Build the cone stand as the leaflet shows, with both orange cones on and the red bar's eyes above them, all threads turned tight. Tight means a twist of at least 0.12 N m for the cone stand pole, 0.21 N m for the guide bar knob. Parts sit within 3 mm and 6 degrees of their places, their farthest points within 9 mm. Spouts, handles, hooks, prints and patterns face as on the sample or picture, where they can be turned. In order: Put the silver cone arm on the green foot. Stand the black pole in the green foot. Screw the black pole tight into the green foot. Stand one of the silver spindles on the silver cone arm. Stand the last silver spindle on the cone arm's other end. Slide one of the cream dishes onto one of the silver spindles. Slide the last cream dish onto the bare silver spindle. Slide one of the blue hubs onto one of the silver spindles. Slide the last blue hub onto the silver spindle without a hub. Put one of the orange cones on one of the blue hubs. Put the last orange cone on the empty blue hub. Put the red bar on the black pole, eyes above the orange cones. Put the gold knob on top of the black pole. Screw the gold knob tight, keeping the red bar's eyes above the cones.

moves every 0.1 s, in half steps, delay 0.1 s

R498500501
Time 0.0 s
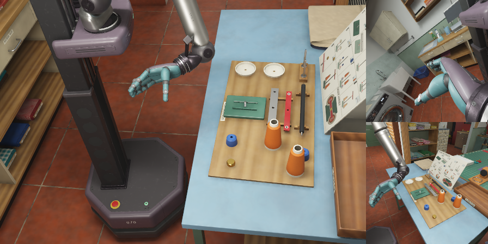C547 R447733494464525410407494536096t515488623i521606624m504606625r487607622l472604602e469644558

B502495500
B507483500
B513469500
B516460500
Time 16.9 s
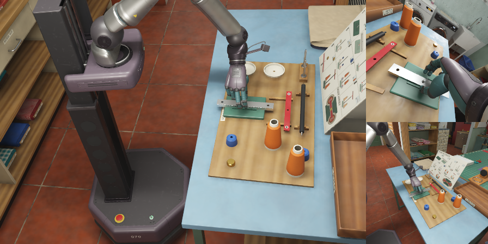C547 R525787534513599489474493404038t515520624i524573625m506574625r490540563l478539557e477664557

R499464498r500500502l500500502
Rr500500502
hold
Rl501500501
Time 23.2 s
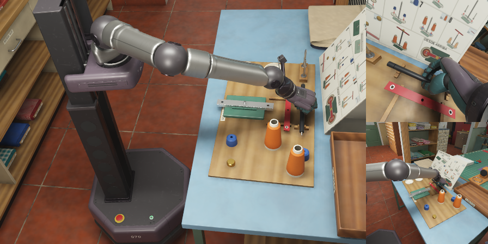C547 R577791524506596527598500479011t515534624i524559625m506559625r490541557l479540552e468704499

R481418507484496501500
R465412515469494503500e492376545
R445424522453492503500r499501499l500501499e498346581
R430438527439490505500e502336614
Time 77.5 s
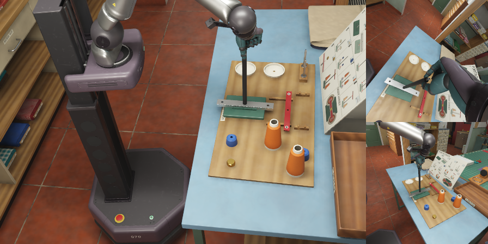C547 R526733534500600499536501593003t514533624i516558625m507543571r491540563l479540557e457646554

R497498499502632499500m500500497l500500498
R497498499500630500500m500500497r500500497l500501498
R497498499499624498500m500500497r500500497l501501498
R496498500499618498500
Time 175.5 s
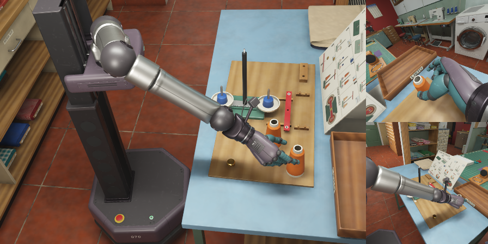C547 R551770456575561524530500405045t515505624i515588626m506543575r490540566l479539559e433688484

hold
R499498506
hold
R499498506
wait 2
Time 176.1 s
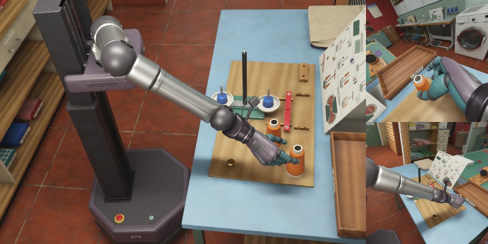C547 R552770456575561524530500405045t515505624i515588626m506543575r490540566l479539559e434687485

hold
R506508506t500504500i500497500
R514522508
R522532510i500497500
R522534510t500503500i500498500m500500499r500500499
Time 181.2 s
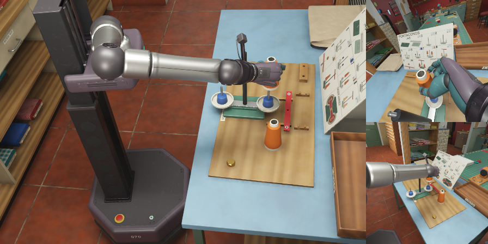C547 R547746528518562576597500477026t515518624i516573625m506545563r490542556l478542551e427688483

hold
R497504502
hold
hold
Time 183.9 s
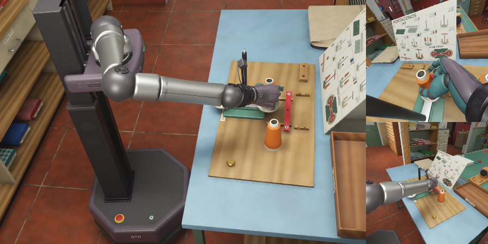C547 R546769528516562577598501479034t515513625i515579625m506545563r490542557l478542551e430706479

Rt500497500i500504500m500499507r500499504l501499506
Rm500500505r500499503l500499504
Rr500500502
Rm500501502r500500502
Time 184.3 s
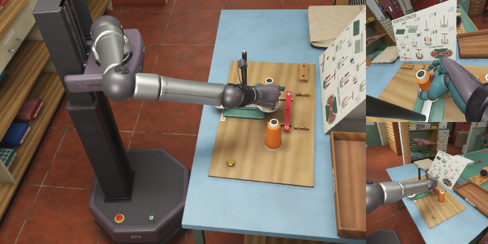C547 R546769528516562577598501479046t515505625i515588625m506543572r490540562l479540557e430706479

Rr500500502l501500501
R496492490m500500501r500500502
R492480472
R486464443500504500500r500501501l500500501
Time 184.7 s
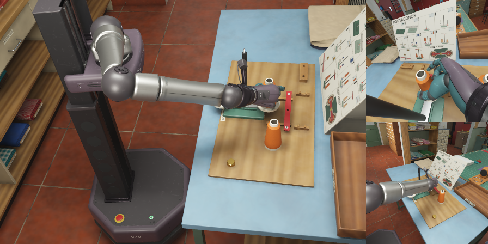C547 R546769527516562577598501479046t515505625i515588625m506544574r490539565l479539559e430705479

R480448418500508500500
R474450408500522500500
R470468413500542500500
R470488425499560498500
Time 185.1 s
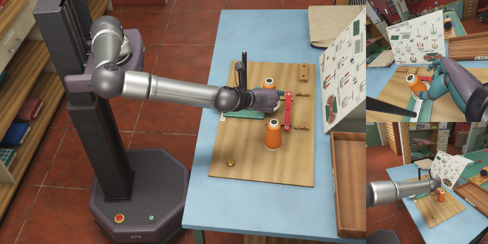C547 R543762514522562576596502471046t515505625i515588625m506543574r490540566l479539560e424701478

R469498432499568498500
R471502434498572501500
R470502436498572501500
R471504438498572501500
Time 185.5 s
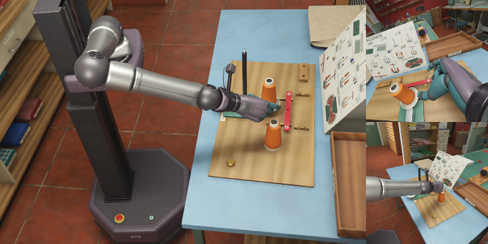C547 R540761501549562562578501437046t515505625i515588625m506543574r490540566l479539560e415691480

R473504437497572499500
R475504440497568499500
R479508447497562499500
R490522461498548501500
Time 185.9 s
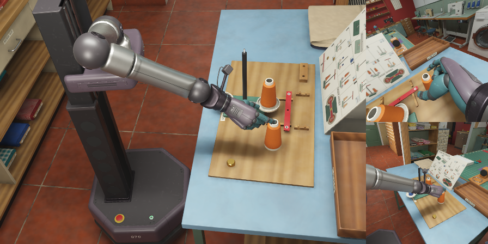C547 R536762489569562537547501412046t515505625i515588625m506543574r490540566l479539560e417679485

R506540482498530501500
R514544496
hold
hold
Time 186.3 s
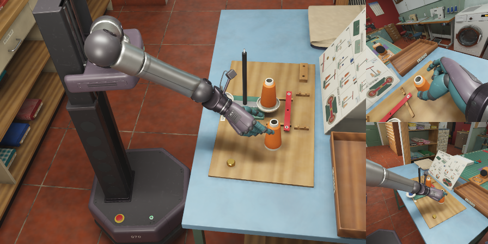C547 R537768485574563524531500405046t515505625i515588625m506543574r490540566l479539560e424679486

R499502503
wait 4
R498498501
hold
R497498499
hold
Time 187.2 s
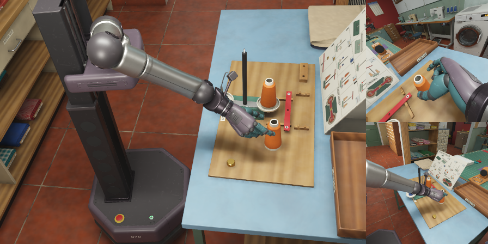C547 R538769485574563524531500405046t515505625i515588625m506543574r490540566l479539560e426680486

hold
hold
R508510505500502500500t500504500i500496500
R517522508t500503500l500500499
R523532511t500503500l500499500
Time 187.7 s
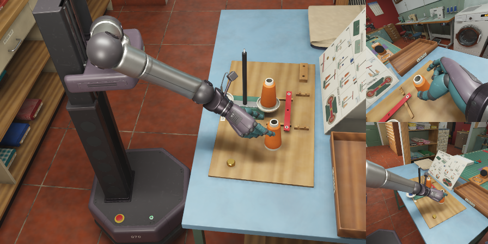C547 R538770485574563524530500405045t515506625i515587625m506543574r490540566l479539560e426680486

R523536511t500503500i500496500
R521532511t501509500i501491500m500500497r500500498l500500498
R516524507t500501500i500498500m500500499r500500501l501500500
R509514506t500498500i500503500m500500501r500500501
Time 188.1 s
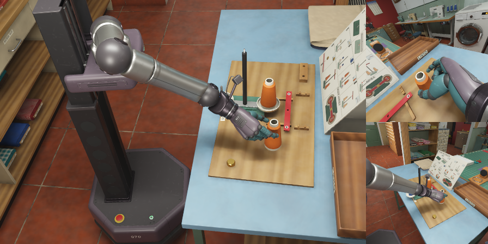C547 R542775486574563523530500405036t515511625i515581626m506544574r490540565l478539559e431686484

Rm500500502l500500501
hold
hold
hold
Rt500505500i500495500
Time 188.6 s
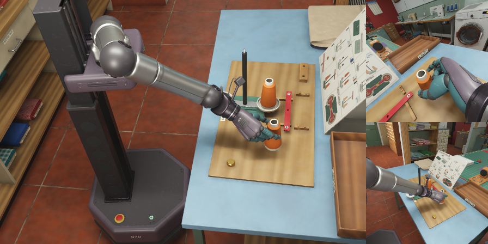C547 R543777487574563523530500404040t515509625i515584626m506544574r490540566l478539560e433688484

hold
Rt500505500
R498498501t500504500i500495500
Rt500503500i500495500
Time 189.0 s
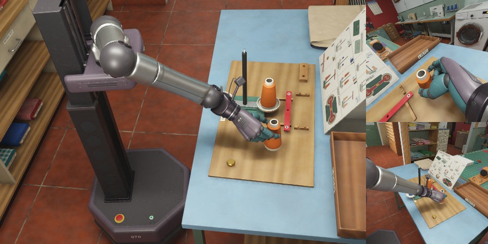C547 R543777487574563523530500404033t515514625i515579626m506544574r490540566l478539560e433688484

Rt500503500i500495500
Rt500504500i500495500
Rt500501500i500498500
Rt501506499i501494499m500500499r500500499l501500499
Rt501512498i501488498m500500497r500500497l501500497
Rt501515497i501486497
Rm500500497r500500497
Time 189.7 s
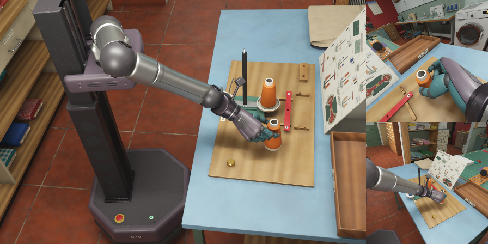C547 R544778487574563523530500405027t515517624i516574626m506544573r490540565l479539559e433688484

Rt501515498i502484497m500500497r500500497l501500497
Rm500500497
Rm500500497r500500497
Rt501516497i501485497m500500497r500500497l500500498
hold
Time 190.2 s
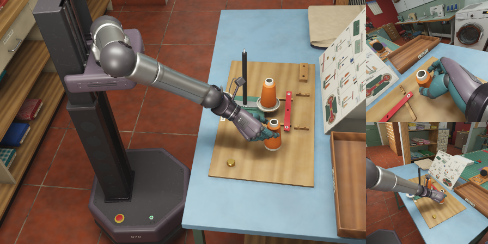C547 R544778487574563523530500404026t515517625i516573626m506544568r491540560l480539554e433688484

R496486505m500500497r499501497l500501498
R494466506498502501500
R480450524500512500500
R459442551500528500500m500501498r500501499l500501499
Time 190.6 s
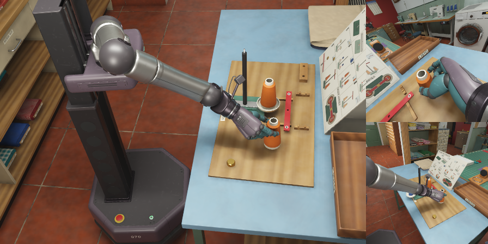C547 R543775487574563522529500404026t515518624i515573626m506544565r490541557l479540552e433686485

R432444584500542500500
R413446606500556500500
R400450619500562500500r500501499l500501499e559452557
R393450623498566501500e574468558
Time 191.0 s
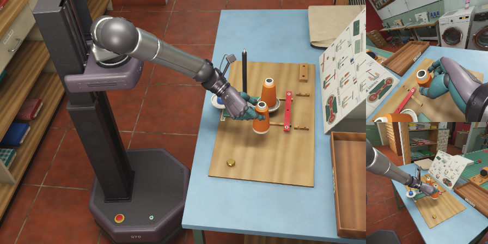C547 R533765500578563504505501400027t515518624i515573626m506545563r490541557l479541551e436674492

R394448625498568501500e587482561
R399440626498568501500e596486572
R413434625498566501500e594466599
R426426619499564503500e577440629
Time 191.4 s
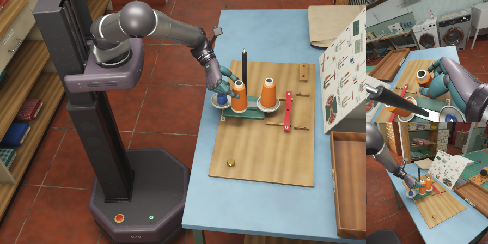C547 R516757519574563474466501406027t515518624i515573626m506545563r490542556l478542551e449669502

R439428611498558501500e557428641
R450438597498552501500e538434634
R464466574500540500500e526454611
R478500544e523476580
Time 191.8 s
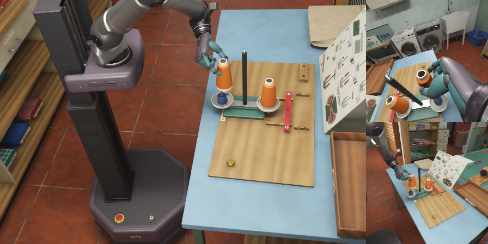C547 R506746536561563452438500421027t515518624i515573626m506545563r490542556l478542551e460659523

R490520518e520492551
R496518505
hold
hold
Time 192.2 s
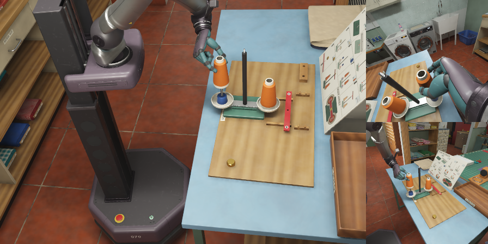C547 R504748540558563448433500426027t515518624i515573626m506545563r490542556l478542551e463656534

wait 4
R498500497
hold
hold
hold
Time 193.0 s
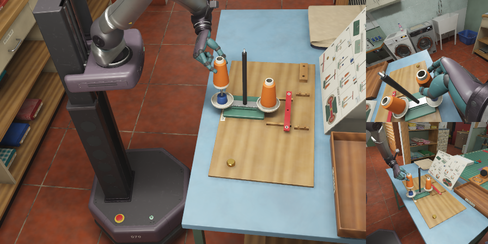C547 R504748540558563448433500426027t515518624i515573626m506545563r490542556l478542551e463656534

Rt500515497r499501500
hold
R497502499
R497512499500502500500
R497528499
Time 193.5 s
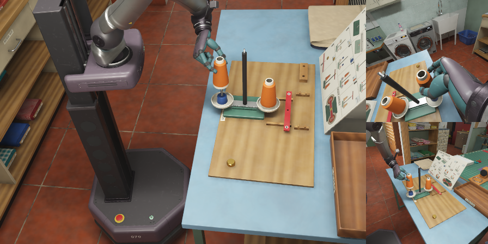C547 R504748539558563448433500426027t514518624i515573626m506545563r489543556l478542551e463656534

R499544498
R499558498
R499564498
R497564499
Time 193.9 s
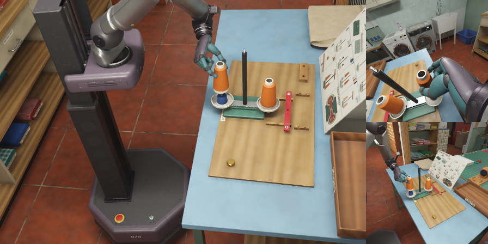C547 R504755539557563447432500426027t514518624i515573626m506545563r489543556l478542551e468661534

R497556499
R497548499
R497538499
R497530499e520530497
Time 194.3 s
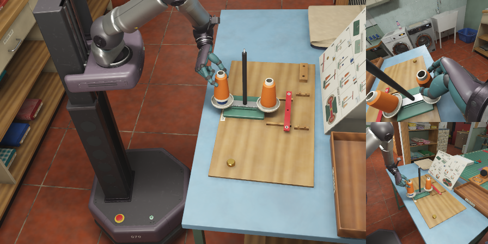C547 R504765539557563447432500427027t514518624i515573626m506545563r489543556l478542551e475668535

R497518499
hold
hold
hold
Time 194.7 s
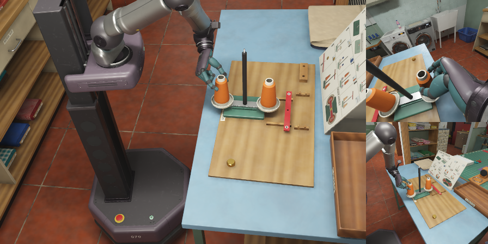C547 R504769539557563447432500426027t514518624i515573626m506545563r489543556l478542551e478672535

Rt502512499i502488498
Rt501504500i501496500
Rt500499500i500501500
Rt500497500i500503500
Rt500495500i500505500
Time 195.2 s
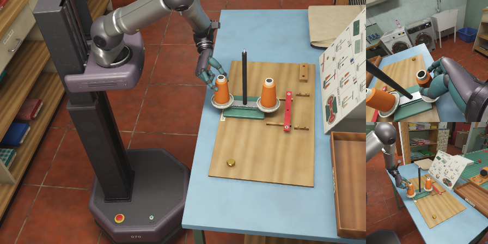C547 R504769539557563447432500426028t514517625i515574626m506545563r489543556l478542551e478672535

Rt501489499i500512499m500499505r500500503l500499504
R497500499t501493500i500510500m500500506r500499504l500499503
Rt501496500i500506500m500500506r500498507l501498506
Rm500500506l500499502
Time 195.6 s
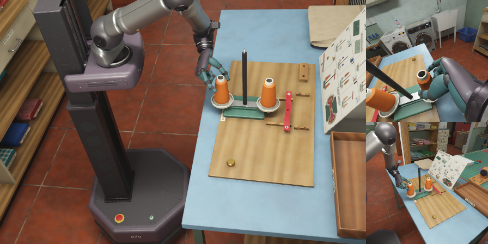C547 R504769539557563447432500426043t515507624i515586626m506544568r490542559l478541554e478672535

Rt500501500i500499500m500499505r500500503l500500502
R497496502r500500502l500500502
R482486513m500500502r500500502
R465470531r500499503e490468530
